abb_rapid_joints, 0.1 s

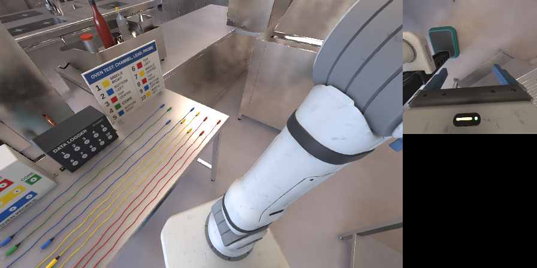R joints 91 4 95 0 81 -92, 40 -448 378, 0 1 -100, 1 -100 -1, 110. Torso joints 542. Base. Head -20 50. Camera -15 112 690, 61 -21 -77, -34 -94 -1
MoveAbsJ [91.4,4.4,95.1,-0.2,80.6,-91.8], vmax, fine, tool0;
g_MoveTo 110.0;
Set_torso [542.1];
Set_base [0.0,0.0,0.0];
Set_head [-20.1,50.3];

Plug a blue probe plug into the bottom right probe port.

MoveAbsJ [92.1,5.4,94.1,0.1,80.8,-92.6], vmax, fine, tool0;
Set_base [-3.4,-3.3,6.7];
